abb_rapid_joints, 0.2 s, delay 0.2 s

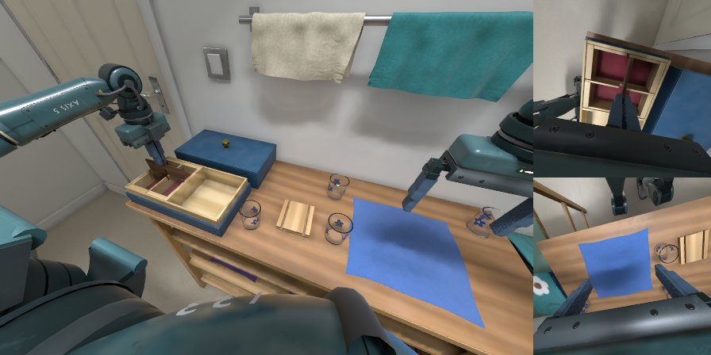R joints 115 49 -93 116 -68 97 -112, 376 -179 202, 0 0 -100, 0 100 0, 110. L joints 104 86 -95 100 -87 99 -76, 382 481 124, 0 -1 -100, 100 0 0, 3. Torso joints 319. Base. Head 22 42. Camera 107 31 434, 69 28 -67, 38 -93 0
T_ROB_R: MoveAbsJ [115.1,48.5,-93.0,116.1,-68.0,96.8,-111.5], vmax, fine, tool0;
T_ROB_R: g_MoveTo 110.0;
T_ROB_L: MoveAbsJ [104.3,85.9,-94.7,100.2,-86.8,99.3,-75.6], vmax, fine, tool0;
T_ROB_L: g_MoveTo 2.9;
Set_torso [319.0];
Set_base [0.0,0.0,0.0];
Set_head [22.1,42.0];

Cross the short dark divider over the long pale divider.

T_ROB_L: MoveAbsJ [103.9,86.8,-94.9,100.7,-87.1,98.7,-76.0], vmax, fine, tool0;
T_ROB_L: g_MoveTo 0.0;
Set_base [0.0,-0.1,0.0];
